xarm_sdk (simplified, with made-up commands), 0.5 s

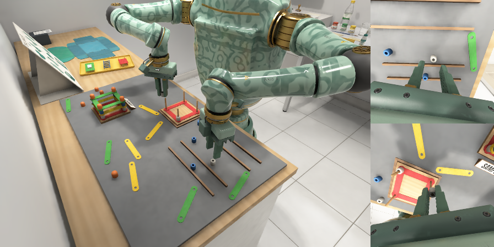R 406 -69 105, 1 0 -100, 45 -89 0, 14. L 481 249 75, 2 -2 -100, 36 93 -1, 33. Base. Camera 858 525 550, -54 -56 -63, -71 70 -2
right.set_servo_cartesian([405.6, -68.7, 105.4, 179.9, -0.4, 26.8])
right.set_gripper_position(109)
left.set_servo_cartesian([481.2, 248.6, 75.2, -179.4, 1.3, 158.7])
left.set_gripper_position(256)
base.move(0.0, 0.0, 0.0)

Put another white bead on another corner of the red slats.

right.set_servo_cartesian([398.3, -68.4, 105.2, 180.1, -0.6, 27.6])
right.set_gripper_position(64)
left.set_servo_cartesian([482.5, 252.7, 68.9, -179.4, 0.2, 162.8])
base.move(-0.1, 0.0, 0.0)
